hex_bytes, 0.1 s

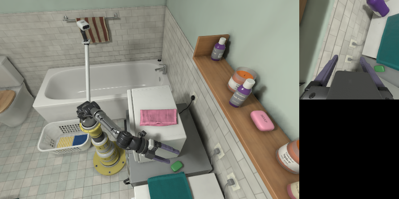R 108 699 235, 88 45 -15, -47 84 -26, 68. Camera 1953, 0 77 64, 100 -1 0

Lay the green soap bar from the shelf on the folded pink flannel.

8528C18367E57C68E2267
